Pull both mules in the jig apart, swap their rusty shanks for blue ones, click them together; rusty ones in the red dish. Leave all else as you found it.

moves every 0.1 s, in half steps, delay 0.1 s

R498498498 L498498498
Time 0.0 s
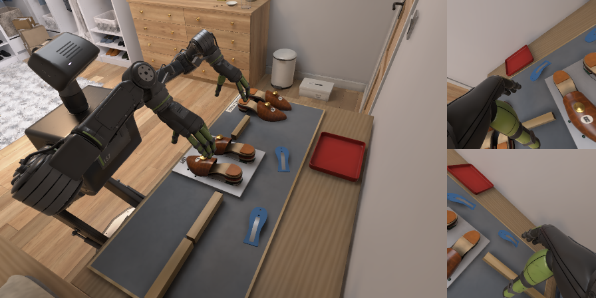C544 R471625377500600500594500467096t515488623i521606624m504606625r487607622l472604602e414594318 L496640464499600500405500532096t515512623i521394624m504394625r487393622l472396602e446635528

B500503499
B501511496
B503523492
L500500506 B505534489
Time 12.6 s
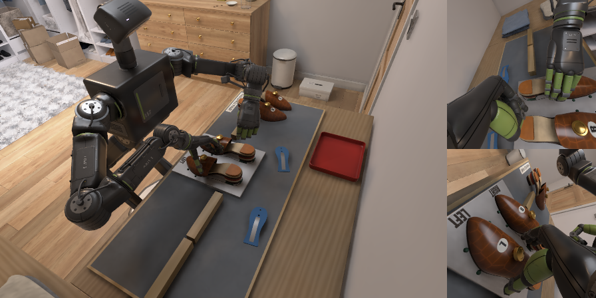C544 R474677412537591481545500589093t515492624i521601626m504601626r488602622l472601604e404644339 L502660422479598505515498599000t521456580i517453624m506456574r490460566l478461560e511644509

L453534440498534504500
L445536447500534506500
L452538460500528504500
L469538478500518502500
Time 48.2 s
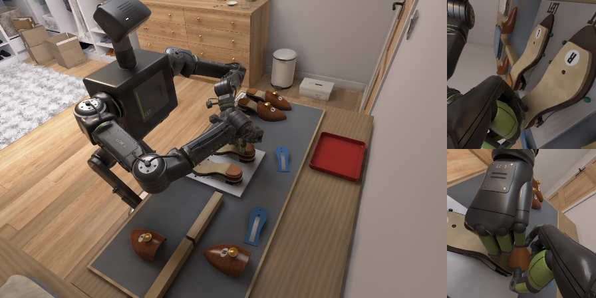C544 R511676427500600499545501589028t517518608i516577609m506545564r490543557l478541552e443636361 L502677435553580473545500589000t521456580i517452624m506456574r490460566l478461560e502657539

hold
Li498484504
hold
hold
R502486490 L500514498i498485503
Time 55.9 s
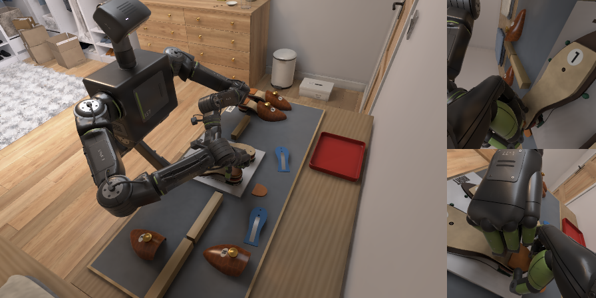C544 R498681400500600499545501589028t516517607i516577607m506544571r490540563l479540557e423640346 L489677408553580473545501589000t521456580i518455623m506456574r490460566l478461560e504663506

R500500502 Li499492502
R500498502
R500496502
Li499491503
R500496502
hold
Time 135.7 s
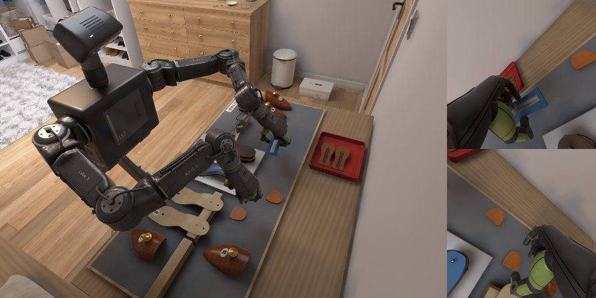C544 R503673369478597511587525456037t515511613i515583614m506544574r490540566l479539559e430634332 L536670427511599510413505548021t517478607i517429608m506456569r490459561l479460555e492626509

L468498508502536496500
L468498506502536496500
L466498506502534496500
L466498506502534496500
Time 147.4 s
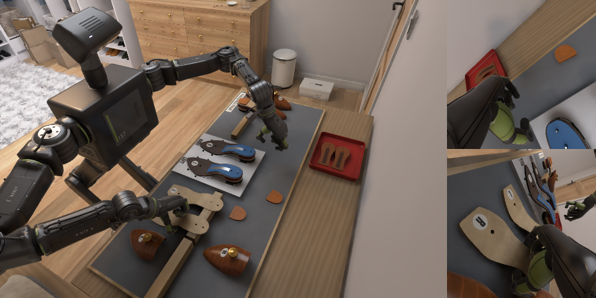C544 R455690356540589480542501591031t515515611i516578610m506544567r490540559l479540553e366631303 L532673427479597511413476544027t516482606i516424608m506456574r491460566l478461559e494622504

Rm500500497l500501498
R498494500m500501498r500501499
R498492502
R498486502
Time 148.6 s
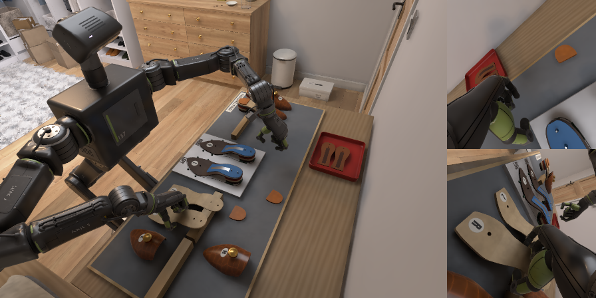C544 R455685356540589480542501591031t515515611i516578610m506545563r490542556l478542551e366630303 L532673427479597511413476544027t516482606i516424608m506456574r491460566l478461559e494622504

R498498502t499500500i500499500
Rt500499502i500502503
hold
Rt500500503
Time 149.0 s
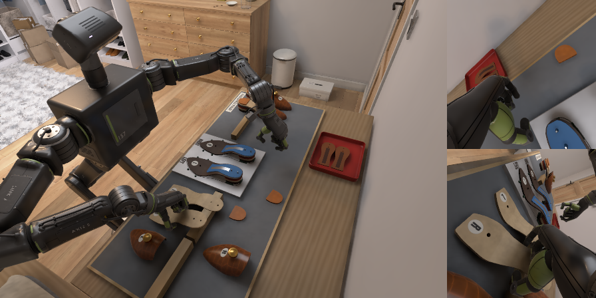C544 R455685356540589480542501591034t515513612i516580612m506545563r490542556l478542551e366630303 L532673427479597511413476544027t516482606i516424608m506456574r491460566l478461559e494622504

Rt499500502i500499501
hold
Rt499500501
hold
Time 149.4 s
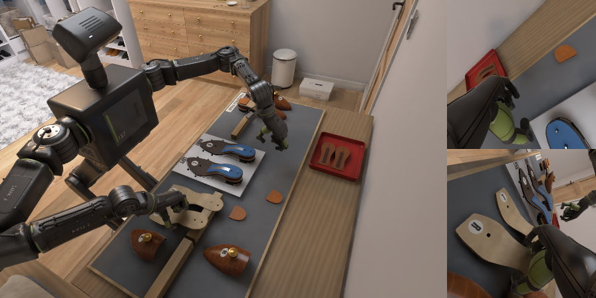C544 R455685356540589480542501591035t514513615i516580614m506545563r490542556l478542551e366630303 L532673427479597511413476544027t516482606i516424608m506456574r491460566l478461559e494622504

Rt501500500
hold
hold
R498498500498498490500
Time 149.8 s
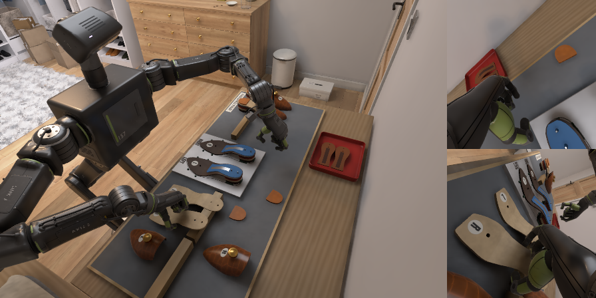C544 R455685356540589480542501591035t515512615i516580614m506545563r490542556l478542551e366630303 L532673427479597511413476544027t516482606i516424608m506456574r491460566l478461559e494622504

R498500500497496482500
R498502502495494480500
R498502502495494480500t500500499i499502501m500499505r500500503l501498503
Rt500499499m500498507r500499504l500499503
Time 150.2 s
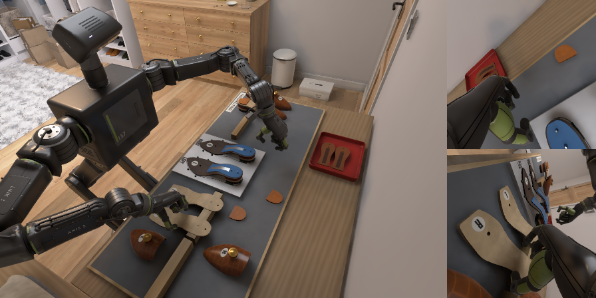C544 R456685356553582479538499592034t515513615i516580614m506545564r490542557l478542552e361631303 L532673427479597511413476544027t516482606i516424608m506456574r491460566l478461559e494622504

R498500502500500496500i499503500m500498508r500500505l500499504
R500498500500500498500m500500506r500500504
R498498500m500501504r500500504l501498504
Rt500499500r500500502
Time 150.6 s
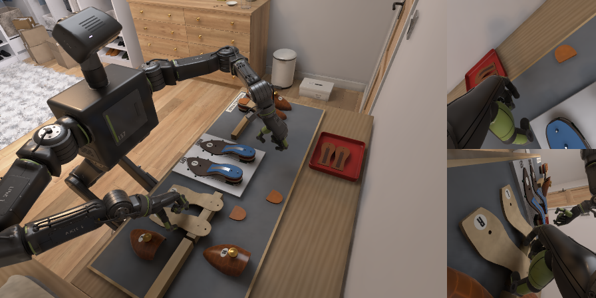C544 R456685356555581479538498593036t515512614i515583614m506543573r490542562l478540556e360631303 L532673427479597511413476544027t516482606i516424608m506456574r491460566l478461559e494622504

R498498502r500500502l501499503
Rm500500501
Rt501505493i501495493r500499502
hold
Ri501496495
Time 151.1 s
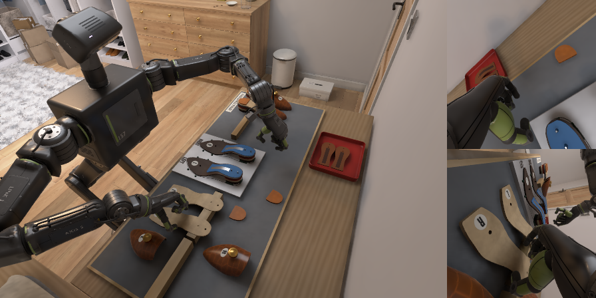C544 R456685356555581479538498592031t516515609i516578609m506544574r490541565l479539559e360631303 L532673427479597511413476544027t516482606i516424608m506456574r491460566l478461559e494622504

Rt501504498i501496499
Rt501505499i501495500
Ri500495500
Rt500504500i500495500
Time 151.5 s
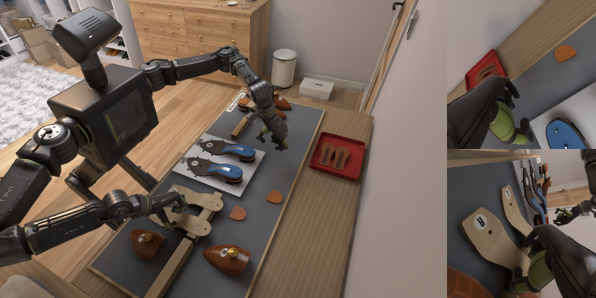C544 R456685356554581479538498592023t517520606i517573608m506544574r490541565l479539559e360631303 L532673427479597511413476544027t516482606i516424608m506456574r491460566l478461559e494622504

Rt500503500i500495500
Ri501495500
Rt500502500i500495500
Rt501503500i501495500
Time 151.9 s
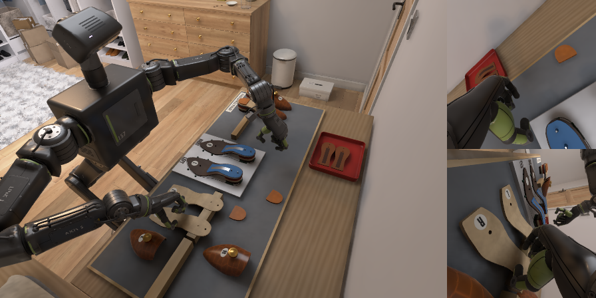C544 R456685356555581479538498592017t517523606i517567608m506544574r490541565l479539559e360631303 L532673427479597511413476544027t516482606i516424608m506456574r491460566l478461559e494622504

Rt501503500i501495500
Rt501504500i501495500
Rt500504500i500495500
Rt500504500i500495500
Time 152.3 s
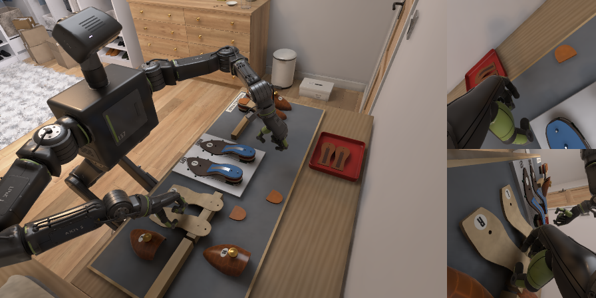C544 R456685356555581479538498592011t518527607i518562608m506544574r490541565l479539559e360631303 L532673427479597511413476544027t516482606i516424608m506456574r491460566l478461559e494622504

Rt500504500i500495500
Rt500504500i501495500
Rt500504500i501495500
Rt500504500i501495500
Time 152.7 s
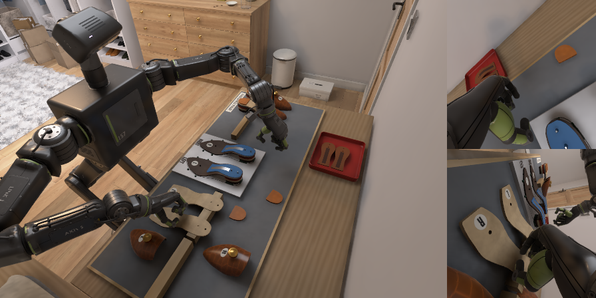C544 R456685356554581479538498592002t517532607i519555608m506544574r490541565l479539559e360631303 L532673427479597511413476544027t516482606i516424608m506456574r491460566l478461559e494622504

Rt500504500i500496500
Rt500504500
Rt500504500
Rt500504500
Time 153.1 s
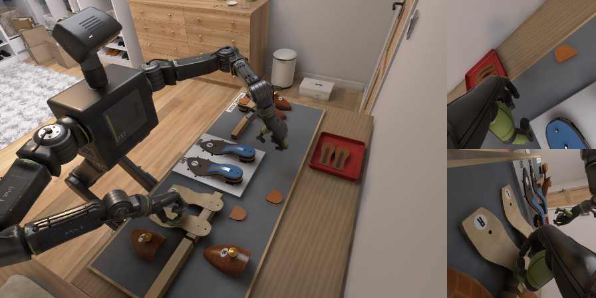C544 R456685356555581479538498592000t518537607i519552608m506544574r490541565l479539559e360631303 L532673427479597511413476544027t516482606i516424608m506456574r491460566l478461559e494622504

Rt500505500
Rt500505499
Rt501502498i501497498
Rt501502498i501496498m500500497r500500498l500500498
Rr500500497
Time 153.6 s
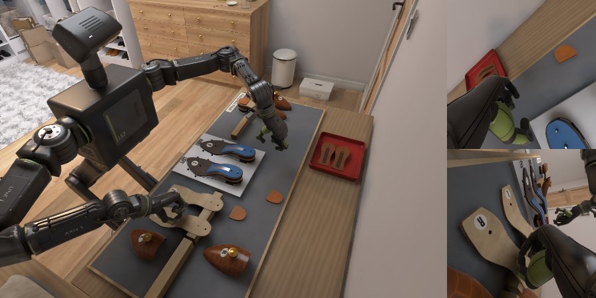C544 R456685356554581479538498592000t518540607i519552608m506544574r490541565l479539559e360631303 L532673427479597511413476544027t516482606i516424608m506456574r491460566l478461559e494622504

Rt500502499m500500497l501500497
Rm500500497r500500497l501501498
Rm500500497
R498496500r500501498l500501499
R498494500i500498499
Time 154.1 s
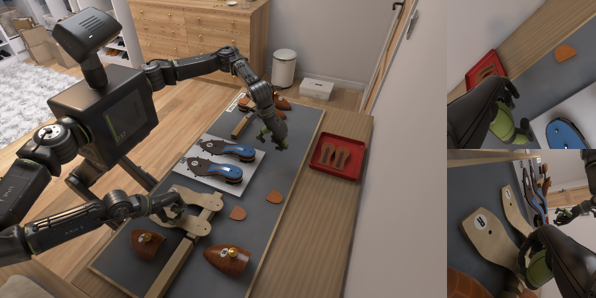C544 R456685356554581479538498592000t518540607i520551608m507544569r490541561l479540556e360631303 L532673427479597511413476544027t516482606i516424608m506456574r491460566l478461559e494622504

R498488502
R500482502t500502499
R500478500
R498476500t500501499
